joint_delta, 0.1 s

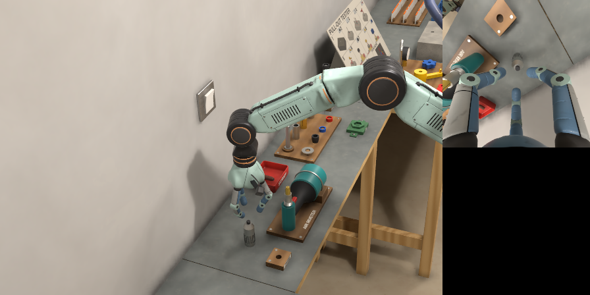R joints -26 42 67 -5 63 1, 546 270 948, 0 -1 -100, 89 45 0, 42, tips 0 -29 147, 25 15 147, -25 15 146. Torso joints 263. Base. Camera -221 1320 1983, 52 -66 -54, -81 -58 -8

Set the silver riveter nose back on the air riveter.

R499512505498476490501t500499500i500500500m499501500
